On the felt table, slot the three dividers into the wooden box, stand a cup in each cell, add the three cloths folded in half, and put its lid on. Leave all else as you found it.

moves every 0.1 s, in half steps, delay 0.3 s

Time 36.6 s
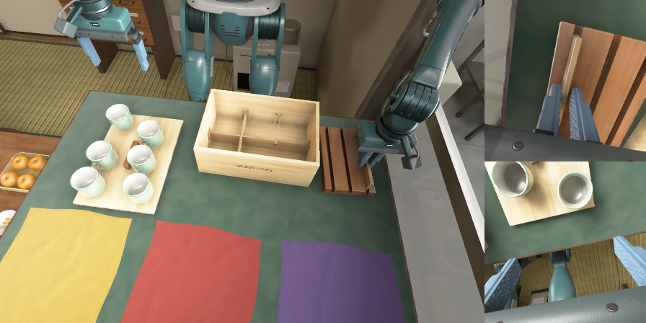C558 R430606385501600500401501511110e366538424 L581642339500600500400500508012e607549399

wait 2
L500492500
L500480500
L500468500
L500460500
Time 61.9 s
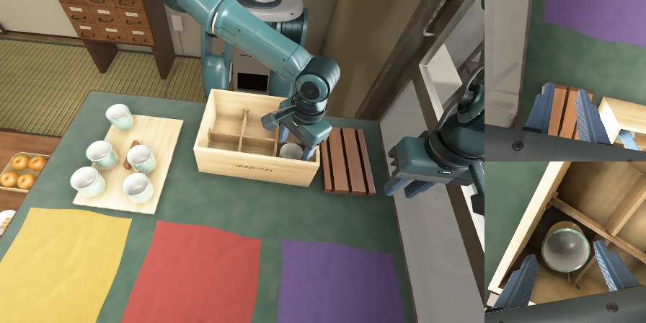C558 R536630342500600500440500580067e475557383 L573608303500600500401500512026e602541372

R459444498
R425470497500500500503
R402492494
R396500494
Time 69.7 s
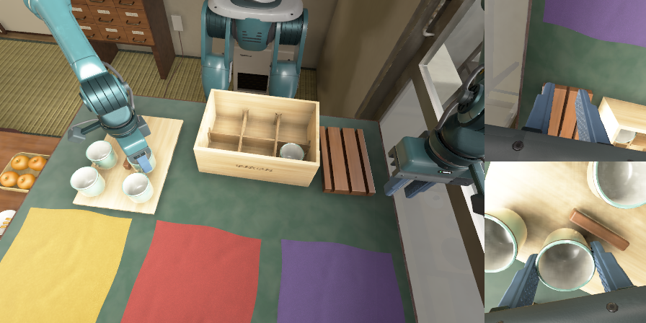C558 R442639337500600500440500580059e405554396 L573608303500600500401500512026e602541372

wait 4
R500494500
R500488500
R499482498
R502480499
R500482500
R500484500
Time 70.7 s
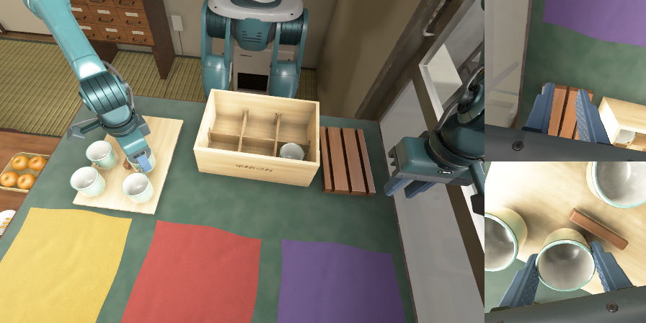C558 R442638337500600500440500580058e404554396 L573608303500600500401500512026e602541372

hold
hold
hold
R500490500
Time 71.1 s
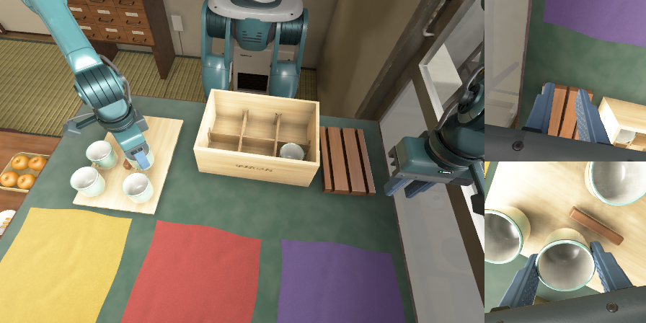C558 R442634337500600500440500580058e404552396 L573608303500600500401500512026e602541372

R500478500
R500458500
R503444501
R514432504
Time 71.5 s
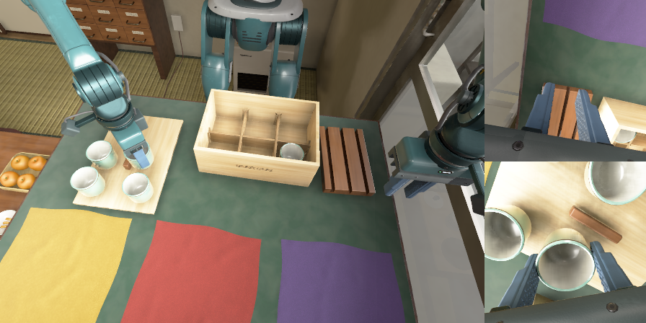C558 R443632337500600500440500580058e403552397 L573608303500600500401500512026e602541372

R529428509
R544430512
R558438515e514470485
R572458519e521474480
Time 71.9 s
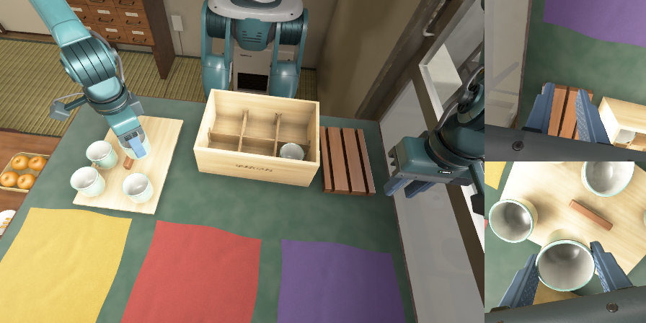C558 R444620337500600500440500580058e401547397 L573608303500600500401500512026e602541372

R584476521
R587494524
R589496524
R590500526
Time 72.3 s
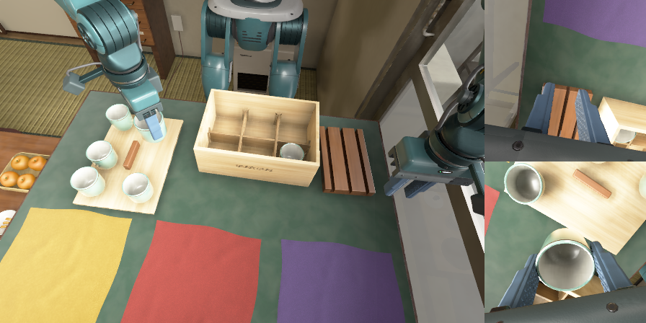C558 R457609341500600500440500580058e404541394 L573609303500600500401500512026e602541372

R589500524
R589500524
R589500524
R589500524
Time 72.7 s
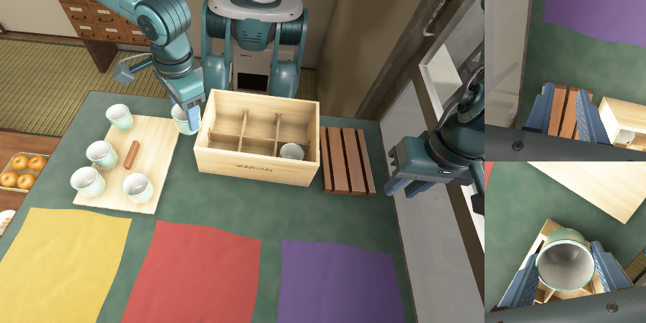C558 R476608346500600500440500580058e412541388 L573608303500600500401500512026e602541372

R589500524
R588498522
R588498522
R589500524497500499500
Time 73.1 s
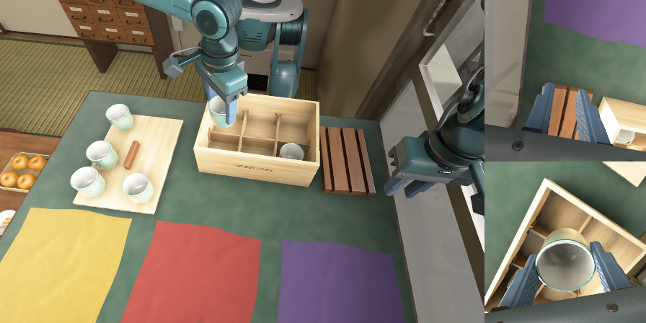C558 R495608352500600501440499580058e425542382 L573608303500600500401500512026e602541372

R589500524
R589500524
R589500524
R587502524
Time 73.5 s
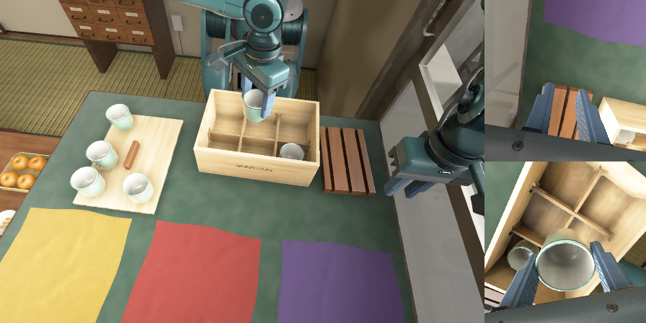C558 R514608357500600500440500580058e440543378 L573608303500600500401500512026e602541372

R580506523
R558522515
R535540509
R514552504
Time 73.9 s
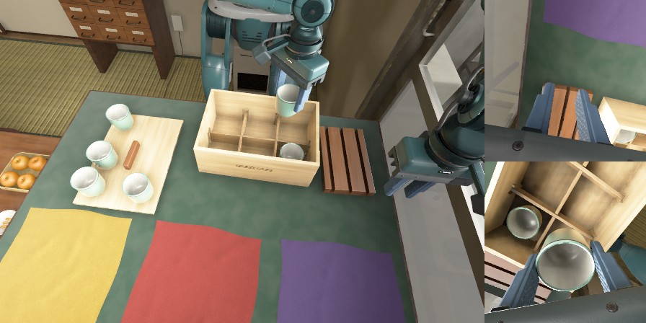C558 R532609362500600500440500580058e456544377 L573608303500600500401500512026e602541372

R504556501
R500552500
R500548500
R500546500
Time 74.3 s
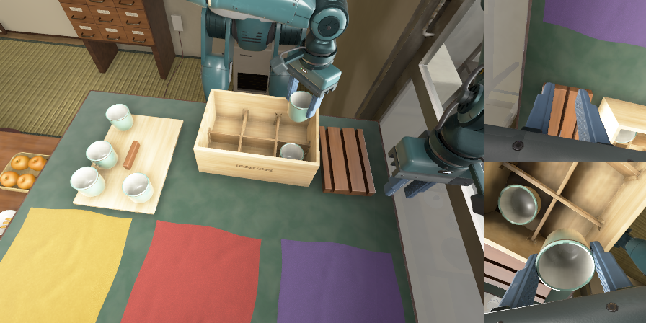C558 R539617364500600500440500580058e466548378 L573608303500600500401500512026e602541372

R498546501
R500544500
R499542498
R500534500
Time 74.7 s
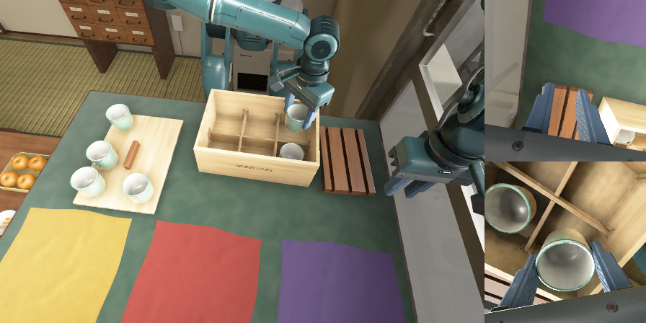C558 R539628364500600500440500580058e467554380 L573608303500600500401500512026e602541372

R498524501
R500518500
R500516500
R500516500
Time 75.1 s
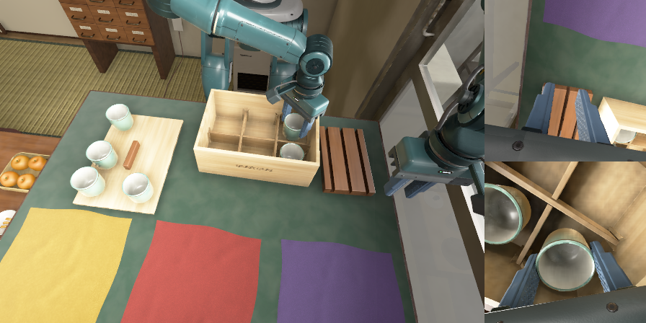C558 R539636364500600500440500580058e468559381 L573608303500600500401500512026e602541372

R500514500
R500508500
R500504500
hold
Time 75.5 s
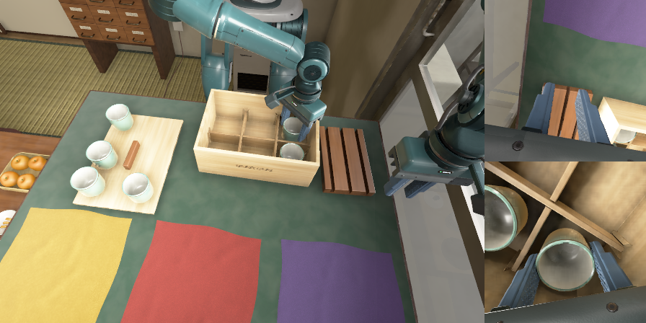C558 R539640364500600500440500580058e469561382 L573608303500600500401500512026e602541372

hold
R500504500500500500510
R500504500500500500507
R500502500
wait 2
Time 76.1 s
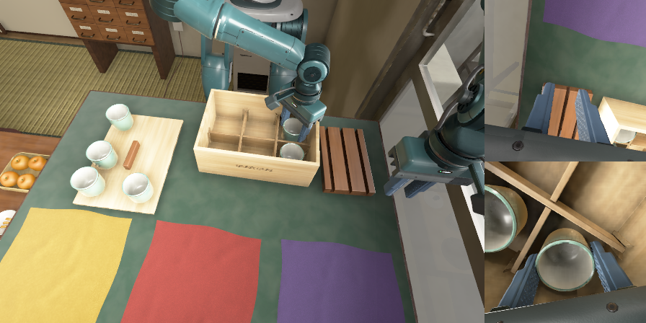C558 R539640364500600500440500580063e469561382 L573608303500600500401500512026e602541372

hold
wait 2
R500492500
R500482500
R500472500
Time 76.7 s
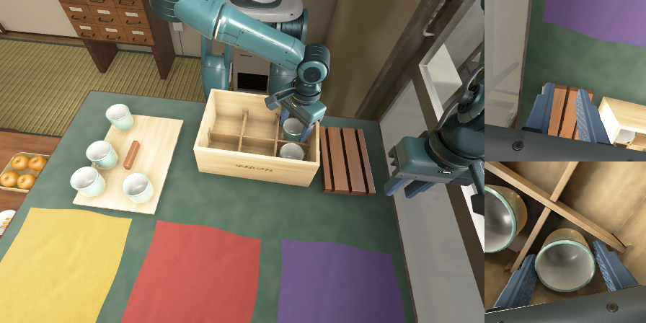C558 R539640364500600500440500580065e469561382 L573608303500600500401500512026e602541372

R500466500
R501458502
R500452500
R500442500
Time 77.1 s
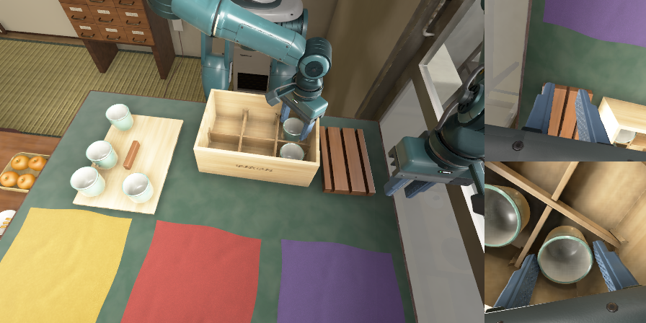C558 R539636364500600500440500580065e469559382 L573608303500600500401500512026e602541372

R499432498
R490426495
R475432490500500500503
R449456476
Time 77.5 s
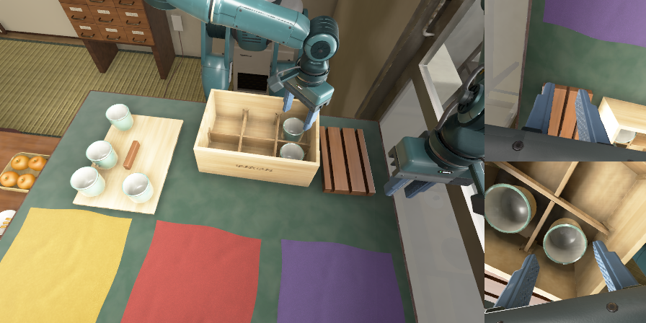C558 R539625364500600500440500580065e467554380 L573608303500600500401500512026e602541372

R423484463
R411500457
R411502457
R411502457
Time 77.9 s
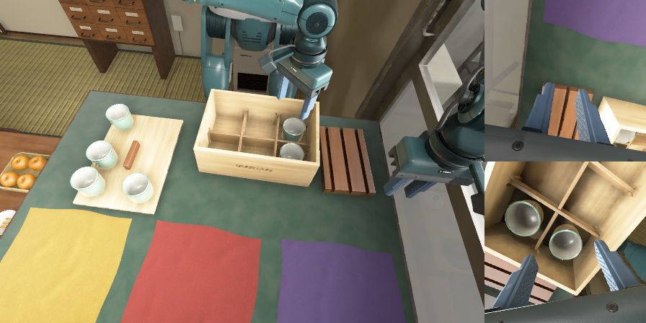C558 R531613360500600499440501580068e460546377 L573608303500600500401500512026e602541372

R411502457
R411504457501502502503
R411504459
R411502457
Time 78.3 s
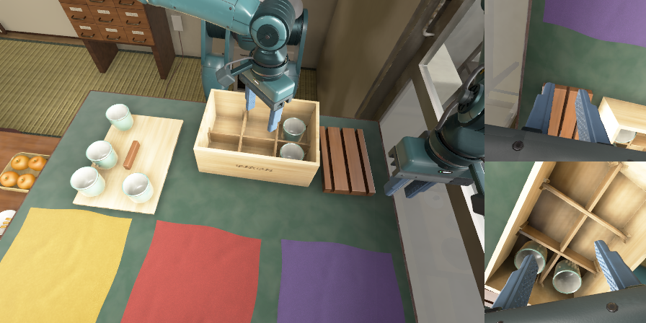C558 R512614351501600499440501580068e444545378 L573608303500600500401500512026e603541372

R411502457
R413502457502500499500
R411504457
R411504457500500500503
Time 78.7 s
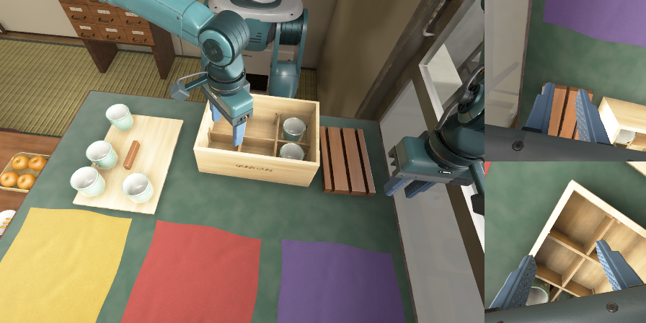C558 R496614343500600500440500580071e431545380 L573608303500600500401500512026e603541372

R411502459
R413502459
R411502457
R411504457
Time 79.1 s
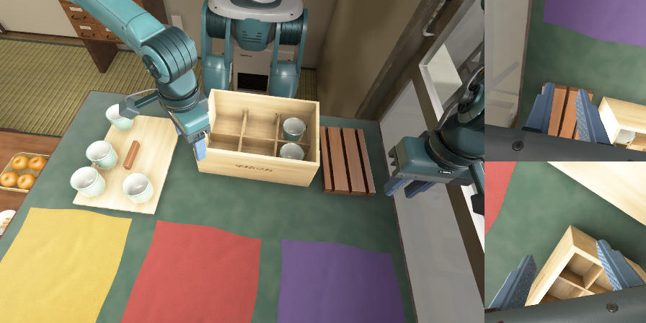C558 R475615332500600500440500580074e422545383 L573608303500600500401500512026e603541372

R413504459
R426514465
R439526471500500500500
R462544482
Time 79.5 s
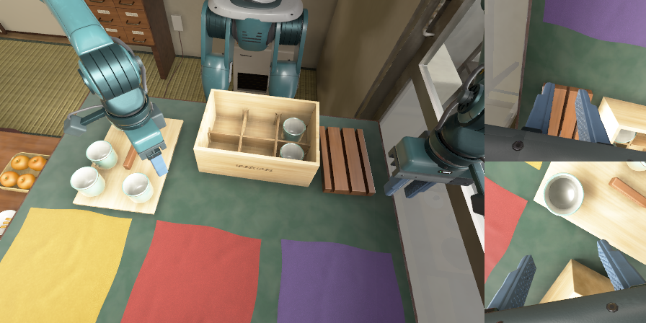C558 R456616323500600500440500580074e417545386 L573608303500600500401500512026e603541372

R480552490
R492556496
R499550496
R502542499
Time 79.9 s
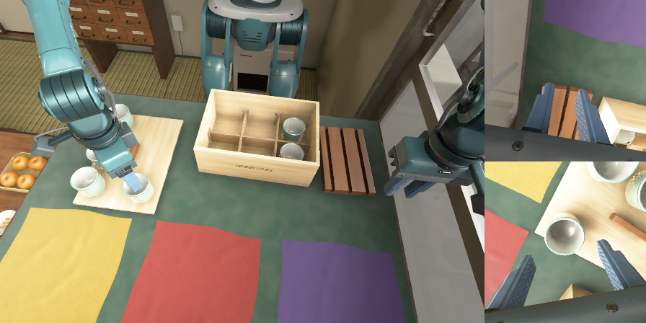C558 R445623318501600500440500580074e418548386 L573608303500600500401500512026e603541372

R500530500
R500526500
R500526500
R500524500
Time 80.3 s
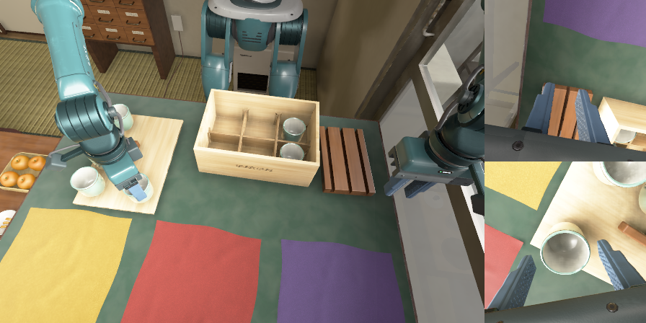C558 R444632317500600500440500580074e421554386 L573608303500600500401500512026e603541372

R500520500
R500512500
hold
hold
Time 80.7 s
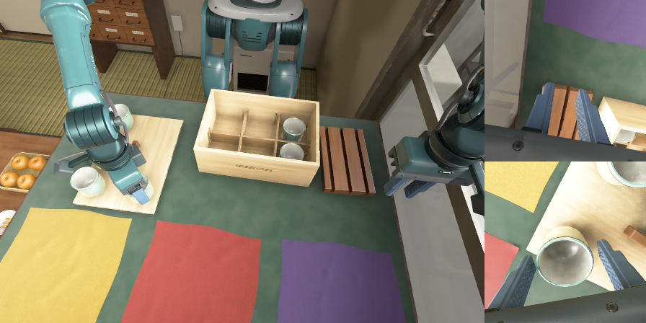C558 R444637317500600500440500580074e423557385 L573608303500600500401500512026e602541372

hold
R500500500500500500460
R500500500500500500460
R500500500500500500460
R500500500500500500460
R500500500500500500490
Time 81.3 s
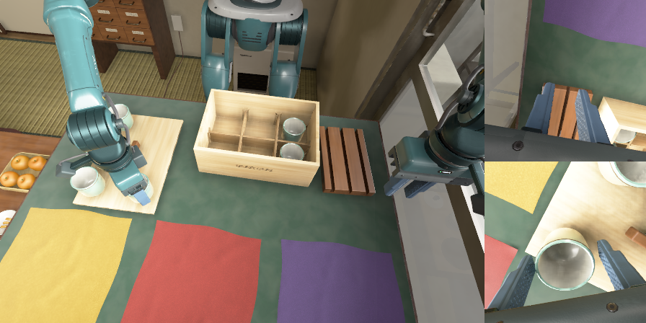C558 R444639318500600500440500580074e424557385 L573608303500600500401500512026e602541372

R500500500500500500490
R500500500500500500490
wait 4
R500492500
R500486500
R499478498
R500474500
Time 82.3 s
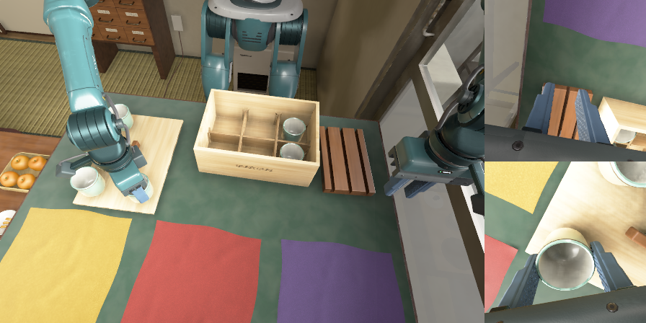C558 R444639318500600500440500580059e424557385 L573608303500600500401500512026e602541372

R500460500
R501448502
R504436501
R510428505
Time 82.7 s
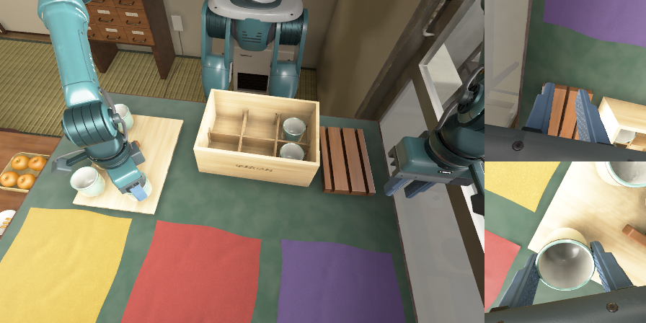C558 R444635317500600500440500580059e422555386 L573608303500600500401500512026e602541372

R525426510
R542428517
R559442522
R571458526
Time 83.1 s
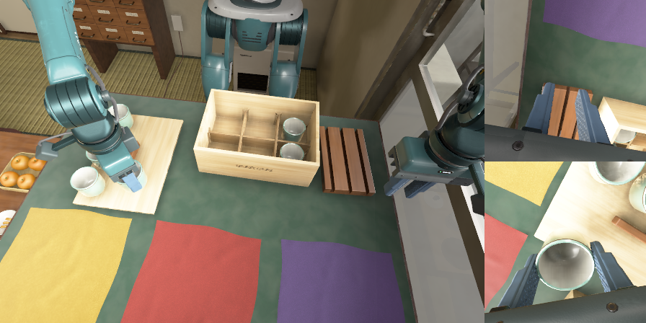C558 R445624318500600500440500580059e418549386 L573608303500600500401500512026e602541372

R581476531
R583490532
R584498534
R584500534
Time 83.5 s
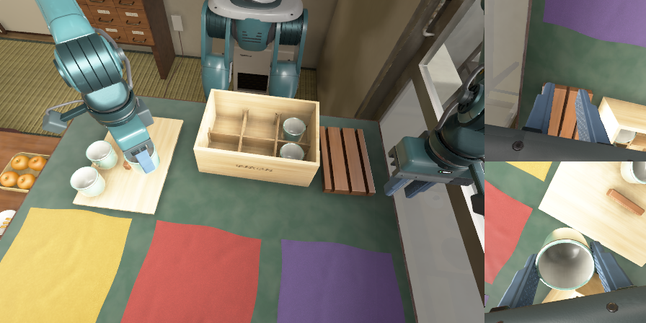C558 R457610322500600500440500580059e417543386 L573608303500600500401500512026e602541372

R585500531e535492485
R585500531
R585500531
R584500534
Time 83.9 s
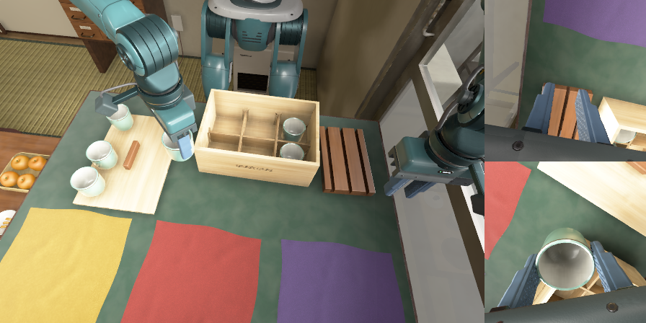C558 R474608329500600500440500580059e422542383 L573608303500600500401500512026e602541372

R586500533
R583500532
R581502531
R574508529
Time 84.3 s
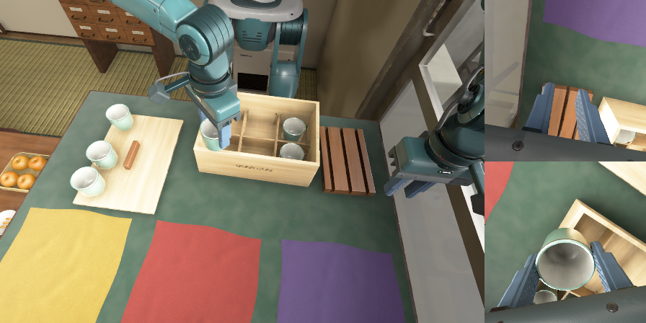C558 R490608335500600500440500580059e431541380 L573608303500600500401500512026e602541372

R554524521
R532542512
R515552505
R503554501
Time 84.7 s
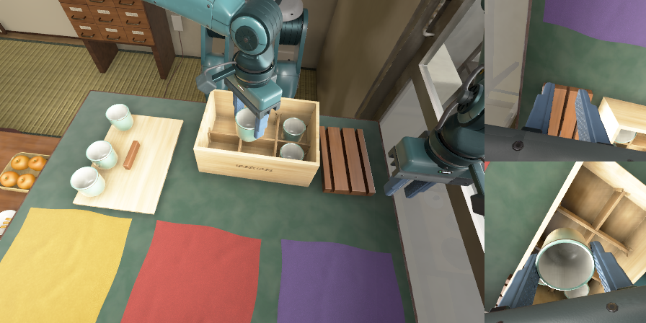C558 R509609343500600501440500580059e443543377 L573608303500600500401500512026e602541372

R500550500
R499548498498500501500
R499546498
R500544500
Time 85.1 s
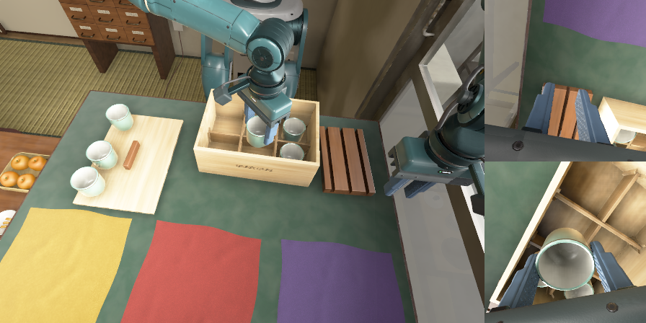C558 R514619345500600501440500580059e447548378 L573608303500600500401500512026e602541372

R500542500
R500540500
R500532500
R498524501
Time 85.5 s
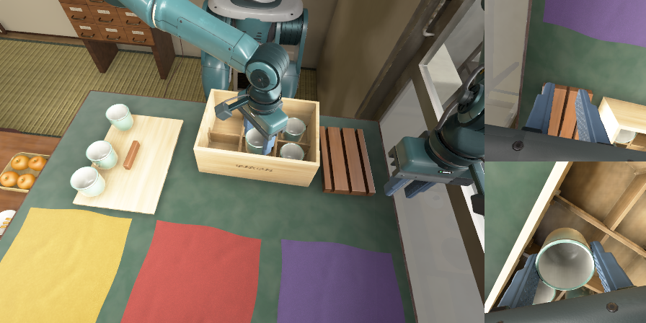C558 R514629345500600500441500580059e449553379 L573608303500600500401500512026e602541372

R498518501
R500516500
R502516499
R500514500
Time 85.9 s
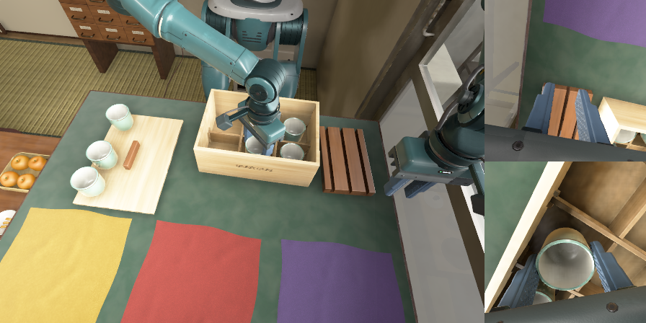C558 R514636345500600500440500580059e450557379 L573608303500600500401500512026e602541372

R500508500
R500502500
hold
hold
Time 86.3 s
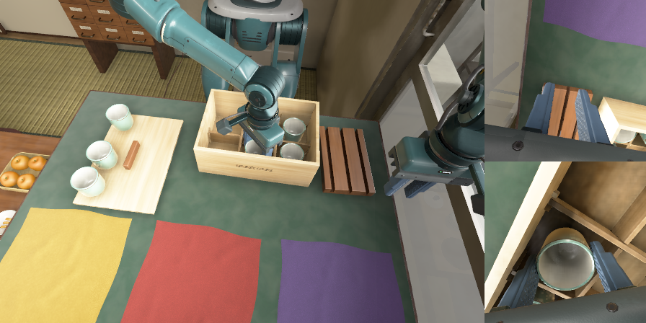C558 R514640345500600500441500580059e451559380 L573608303500600500401500512026e602541372

R500500500500500500510
R500500500500500500506
hold
hold
hold
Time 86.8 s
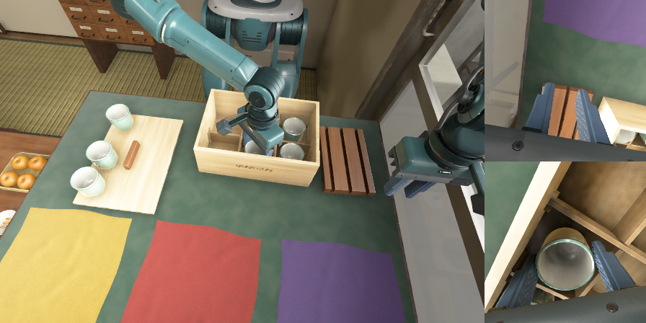C558 R514640345500600500440500580067e451559380 L573608303500600500401500512026e602541372

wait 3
R500490500
R500478500
R500470500
R500466500
R500456500
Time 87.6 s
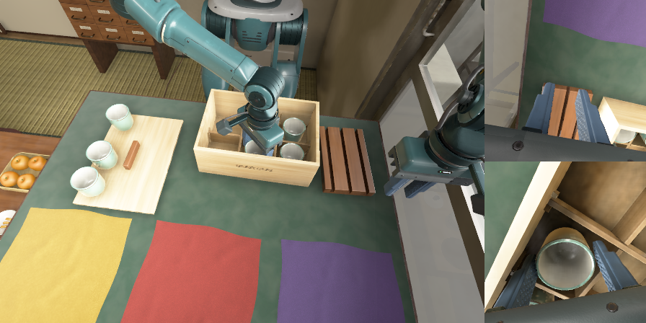C558 R514639345500600500440500580065e451559380 L573608303500600500401500512026e602541372

R500450500
R500438500
R498430501500500500503
R482428496
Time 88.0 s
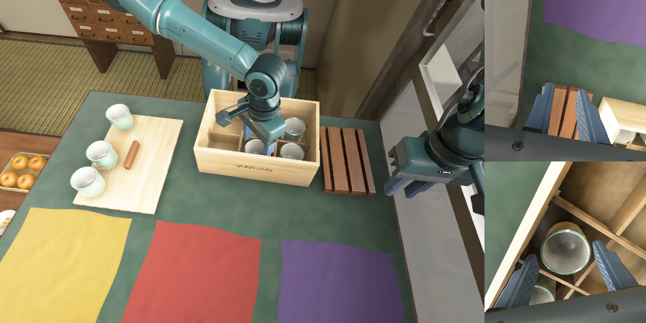C558 R514632345500600500440500580065e449555379 L573608303500600500401500512026e602541372

R461436491
R433462483
R412488480
R401502478
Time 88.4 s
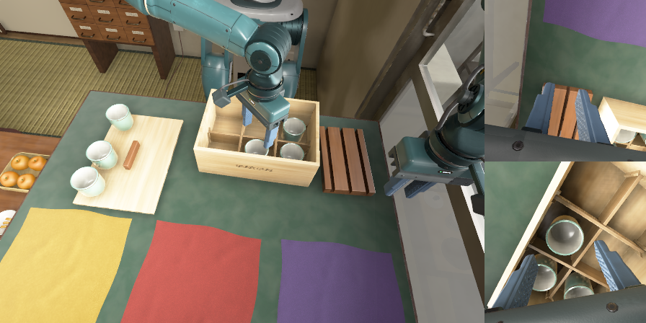C558 R512618345500600499440501580068e445547378 L573608303500600500401500512026e602541372

R398504477
R400504476502500499503
R401504478
R401504478
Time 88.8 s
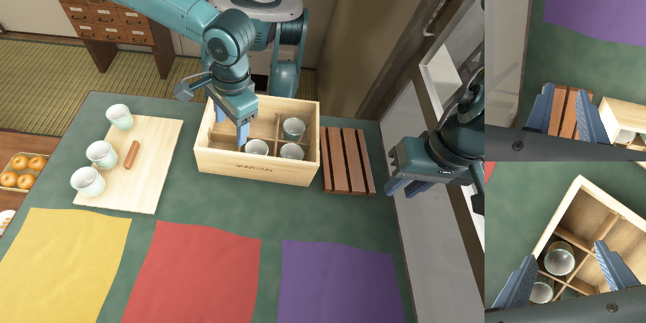C558 R498613341500600499440501580068e432544380 L573608303500600500401500512026e602541372

R401504478
R403504477
R401504478
R398504477501500502503
